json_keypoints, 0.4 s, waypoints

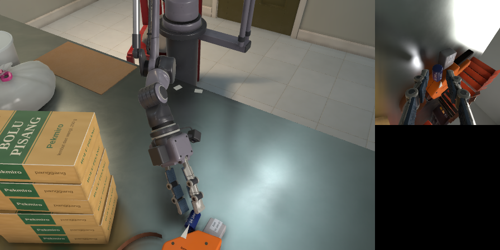R 527 345 53, 40 62 -68, -9 76 64, 34. Camera 801 506 600, -61 -37 -70, -52 86 0
{"arm": {"points": [479.3, 271.3, 134.7, 529.4, 324.6, 35.8, 524.5, 366.2, 70.6]}}

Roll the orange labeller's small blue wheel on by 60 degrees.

{"arm": {"points": [487.8, 283.9, 120.9, 537.9, 337.1, 21.9, 533.0, 378.7, 56.8]}}
